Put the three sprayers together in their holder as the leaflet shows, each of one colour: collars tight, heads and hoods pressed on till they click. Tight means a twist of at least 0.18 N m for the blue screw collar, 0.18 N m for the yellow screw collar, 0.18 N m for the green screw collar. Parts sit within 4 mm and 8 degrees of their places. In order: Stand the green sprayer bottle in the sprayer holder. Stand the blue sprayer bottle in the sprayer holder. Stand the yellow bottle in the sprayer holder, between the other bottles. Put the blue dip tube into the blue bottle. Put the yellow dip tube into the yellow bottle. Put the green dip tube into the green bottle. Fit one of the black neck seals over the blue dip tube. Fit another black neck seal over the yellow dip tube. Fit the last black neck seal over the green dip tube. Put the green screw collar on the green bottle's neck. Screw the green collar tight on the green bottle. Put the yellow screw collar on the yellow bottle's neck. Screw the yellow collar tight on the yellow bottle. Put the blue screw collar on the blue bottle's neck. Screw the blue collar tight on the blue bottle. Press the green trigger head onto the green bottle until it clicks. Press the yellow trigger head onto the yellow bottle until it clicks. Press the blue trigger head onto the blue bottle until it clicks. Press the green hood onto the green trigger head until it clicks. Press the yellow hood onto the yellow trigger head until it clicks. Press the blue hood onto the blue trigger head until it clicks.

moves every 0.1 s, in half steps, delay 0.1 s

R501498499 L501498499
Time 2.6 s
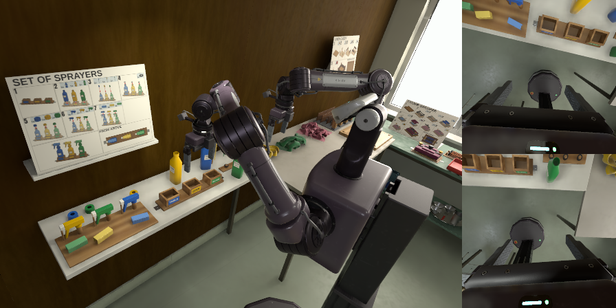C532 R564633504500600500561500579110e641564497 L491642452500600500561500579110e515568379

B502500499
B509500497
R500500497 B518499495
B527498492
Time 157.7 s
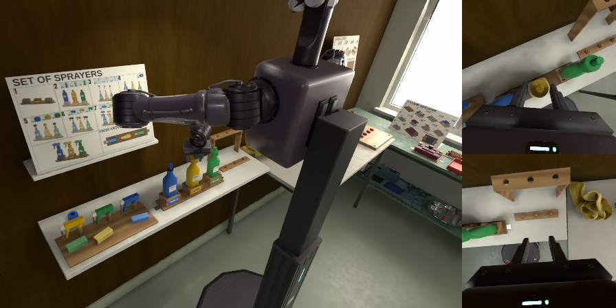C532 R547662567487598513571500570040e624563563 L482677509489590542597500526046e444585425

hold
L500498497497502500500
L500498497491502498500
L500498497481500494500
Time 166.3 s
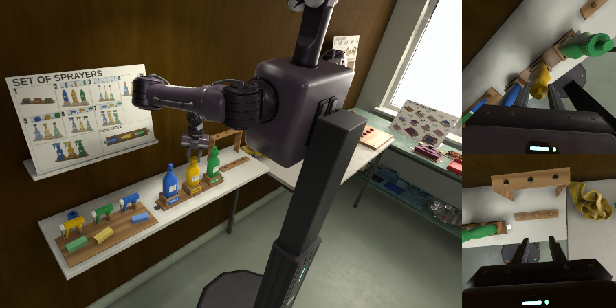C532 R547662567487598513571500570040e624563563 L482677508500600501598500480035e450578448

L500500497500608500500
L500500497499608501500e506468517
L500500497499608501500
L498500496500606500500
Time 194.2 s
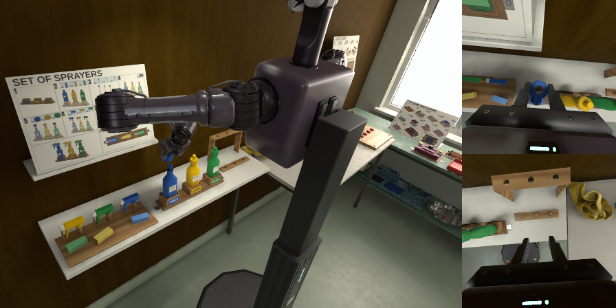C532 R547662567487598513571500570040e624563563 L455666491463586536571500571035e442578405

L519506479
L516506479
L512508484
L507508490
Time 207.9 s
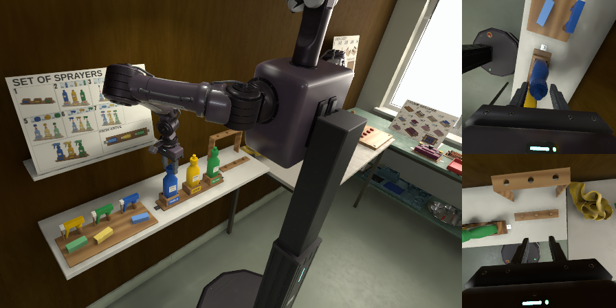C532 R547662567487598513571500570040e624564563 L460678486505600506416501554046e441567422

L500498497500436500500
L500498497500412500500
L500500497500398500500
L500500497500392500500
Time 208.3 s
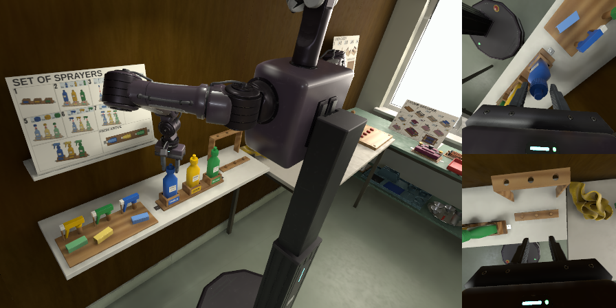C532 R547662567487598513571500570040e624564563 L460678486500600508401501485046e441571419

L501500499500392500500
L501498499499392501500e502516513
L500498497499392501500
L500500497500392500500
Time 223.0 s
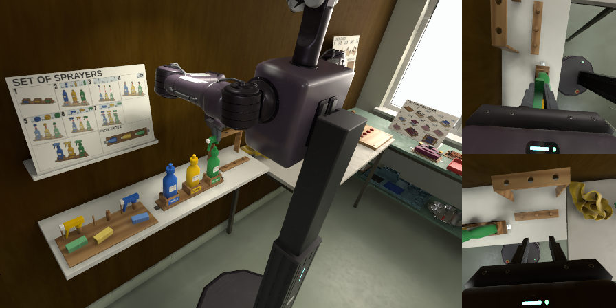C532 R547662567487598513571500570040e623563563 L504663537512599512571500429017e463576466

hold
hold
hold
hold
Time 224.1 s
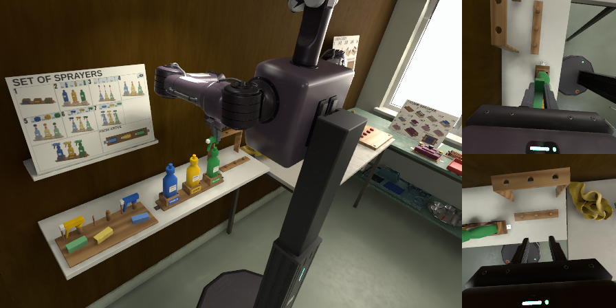C532 R547662567487598513571500570040e623563563 L504663537512599512571500429017e462576465

hold
L501500490
L501500482
L500500473500502500500
L501500472
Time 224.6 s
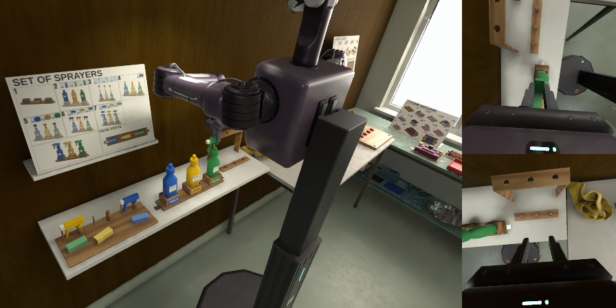C532 R547662568487598513571500570040e623563563 L504663534512599512571500429017e460576463

L500502476
L501502482
L501502487
L500506494
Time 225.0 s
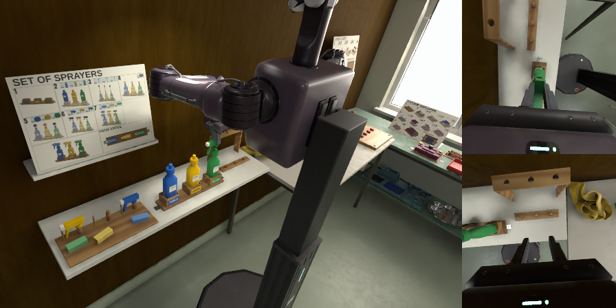C532 R547662567487598513571500570040e624563563 L504664530512599512570500429017e459576461

L500508497
L500510497
L500512497503500500500
L501514496
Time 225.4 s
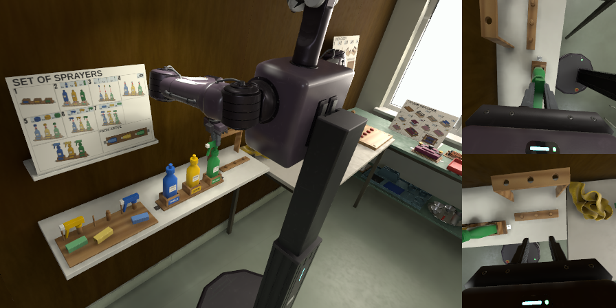C532 R547662567487598513571500570040e624563563 L504666530512598512570500429017e459578461

L500516494
L500520494
L500522497
L500524497
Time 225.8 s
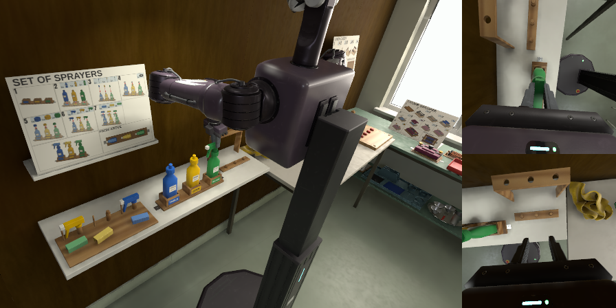C532 R547662567487598513571500570040e623563563 L504669530512598513570501429017e459579461

L500524494
L500520494
hold
L500516494
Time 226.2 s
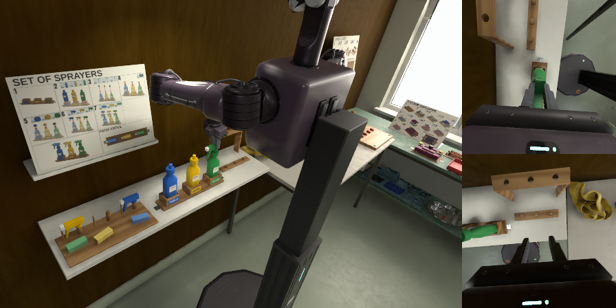C532 R547662567487598513571500570040e623563563 L504670530512598513570501429017e459580461

L500508494
L500498494
L500492494
L501488496e500486503
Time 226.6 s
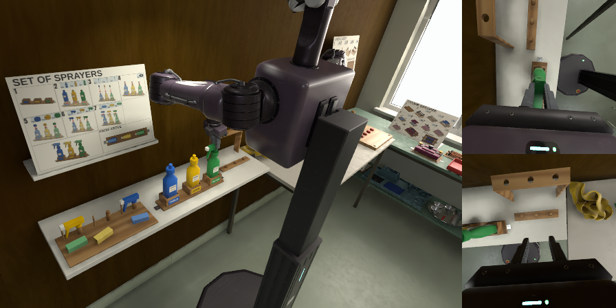C532 R547662568487598513571500570040e623563563 L504669530512598513570501429017e459579461

L501486496
L501488496
L501492496
L500496497
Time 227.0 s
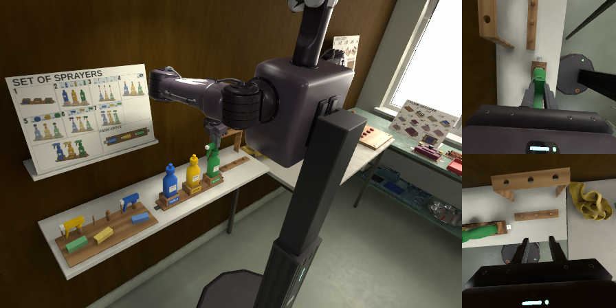C532 R547662567487598513571500570040e624563563 L504667530512598513570501429017e459577461

hold
hold
hold
L501502496
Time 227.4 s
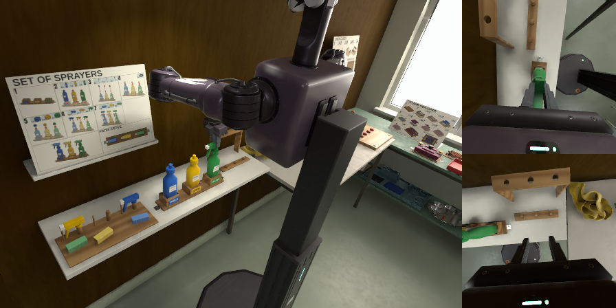C532 R547662568487598513571500570040e623563563 L504667530512598513570501429017e459577461

L501504496
L500504497
L500504497500500500516
hold
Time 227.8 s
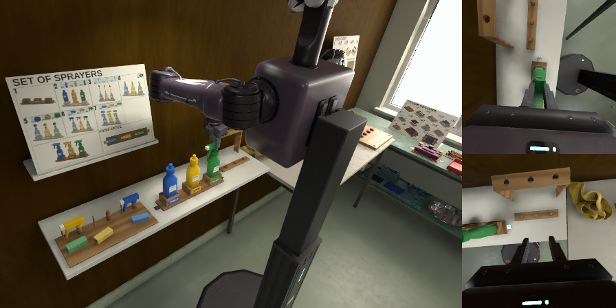C532 R547662567487598513571500570040e623563563 L504668530512598513570501429017e459578461

hold
hold
hold
hold
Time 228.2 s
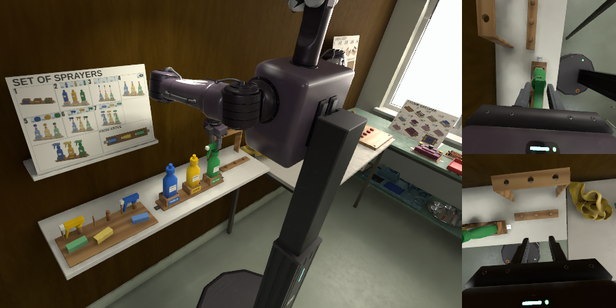C532 R547662567487598513571500570040e623563563 L504669530512598513570501429033e459578461

L500496497
L498484496
L494470492
L478462474
L458462451
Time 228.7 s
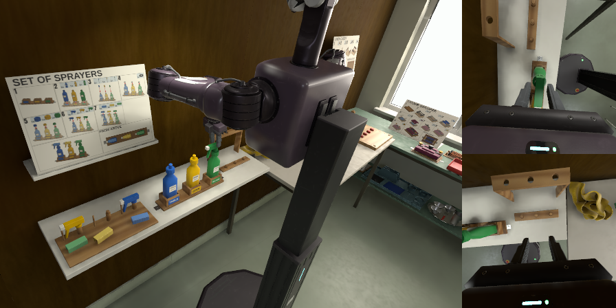C532 R547662568487598513571500570040e623563563 L501662527512598513570501429033e456575458

L439472434501500501500
L428486424501500501505
L424496420e458486413
L425502421
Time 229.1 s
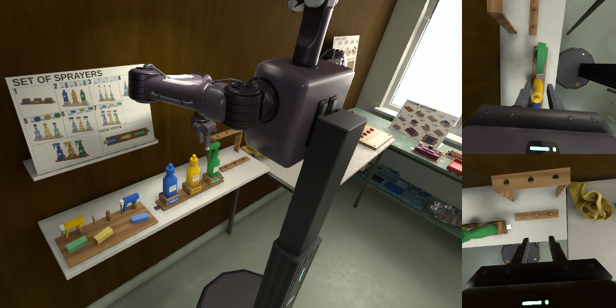C532 R547662567487598513571500570040e624563563 L487660513511598514570502429034e446572440

L427508423501500501500
L428512421
L427514420
L424516420
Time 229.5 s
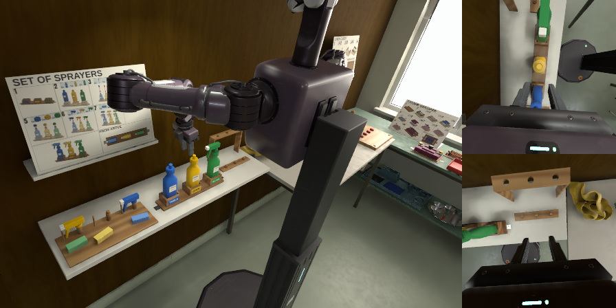C532 R547662567487598513571500570040e624563563 L471662496511598514570503429038e441572419

L424518423501500501500e500496416
L424518423e505492420
L424518423500500503500
L426520424
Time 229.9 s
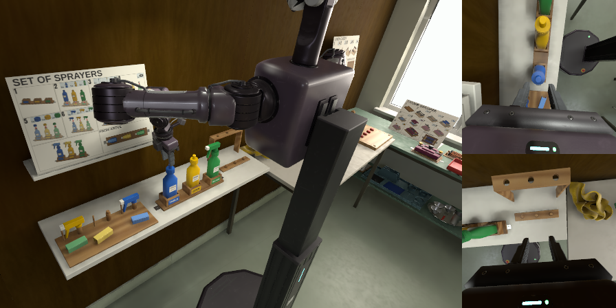C532 R547662567487598513571500570040e624563563 L452667477510598515570504429038e442571400

L427522426501500501500
L426524427
L424524426
L426524427
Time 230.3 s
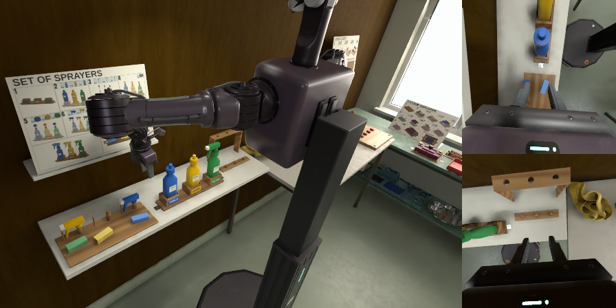C532 R547662567487598513571500570040e624563563 L438671463509598516570505429038e446572386

L426526427501500501500
L423526430e506498484
L425530431500500503500
L422530434
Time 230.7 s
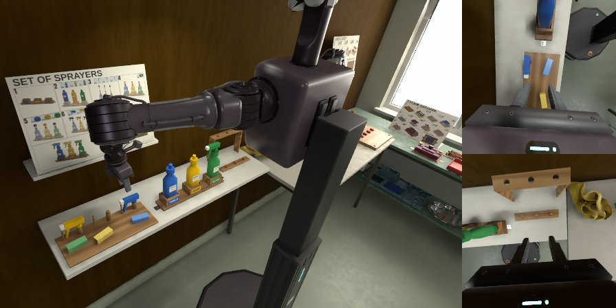C532 R547662567487598513571500570040e623563563 L420678448509598517570506429038e448572381

L425534434501498501500
L422534440
L421538442500500503500
L421542450
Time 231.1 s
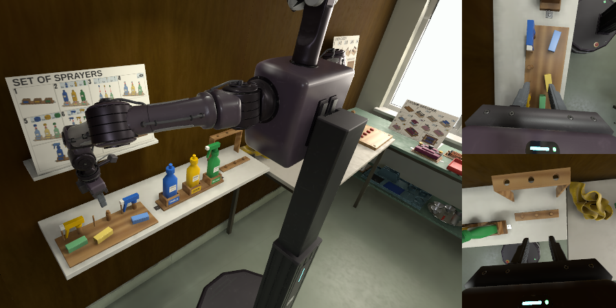C532 R547662567487598513571500570040e623563563 L403686434508598517570507429038e447575384

L423548463500500503500
L431552478e483542582
L452542494e489540574
L471524506502500504500e497532551
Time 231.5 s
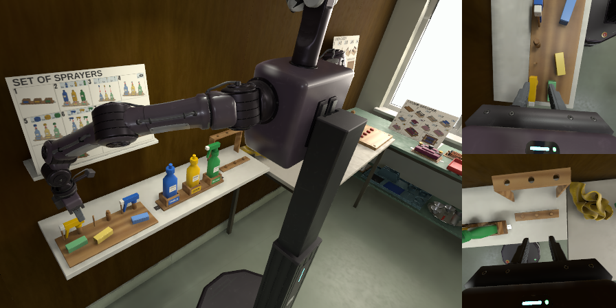C532 R547662567487598513571500570040e624564563 L388697429508598518570507429038e444583399

L490510505
hold
L504498498500498500500
hold
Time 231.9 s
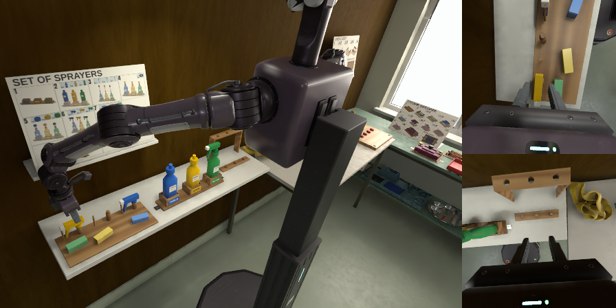C532 R547662567487598513571500570040e624563563 L386698429507598518570509429038e444585402

hold
hold
hold
L506496500
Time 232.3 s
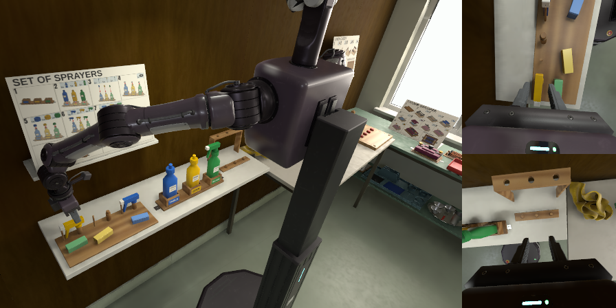C532 R547662567487598513571500570040e624563563 L386699430507598518570508429038e444585402

L506496500
hold
hold
hold
L504506501
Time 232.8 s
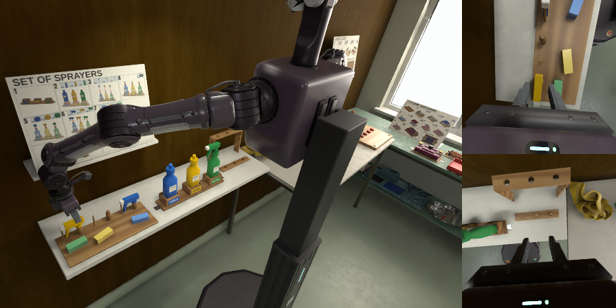C532 R547662567487598513571500570040e624563563 L387699430507598518570508429038e444585402

L506516503499498501500
L504524504
L504528504500498500500
L503524503
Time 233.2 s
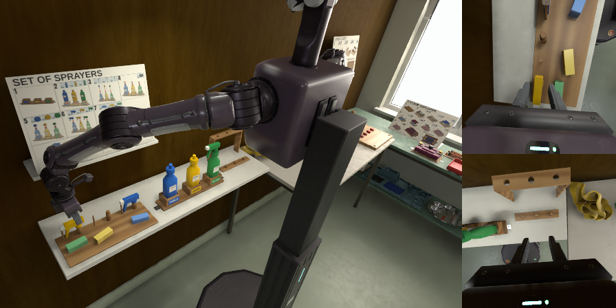C532 R547662567487598513571500570040e624563563 L387703430506598518571508430038e445589405

L503516503
L504506501
L504500498
hold
